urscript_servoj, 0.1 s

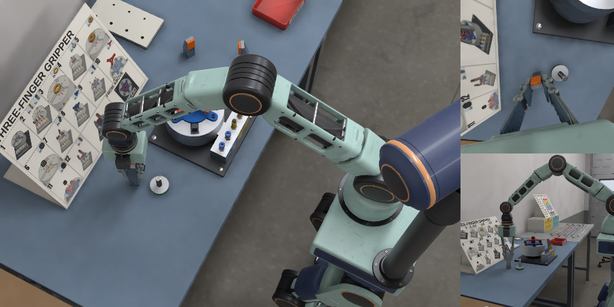R joints -9 51 11 84 -12 47 91, 581 157 71, 0 0 -100, -92 -39 0, 23. Torso joints 408. Base. Camera 49 682 1849, 17 -35 -92, -89 -47 1
servoj([-0.1488, 0.8824, 0.1960, 1.4646, -0.2080, 0.8151, 1.5861])
rq_move(212)
set_torso([0.408])
set_base([0.000, 0.000, 0.0000])

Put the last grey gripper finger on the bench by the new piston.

servoj([-0.1487, 0.8821, 0.1958, 1.4664, -0.2080, 0.8133, 1.5862])
rq_move(179)
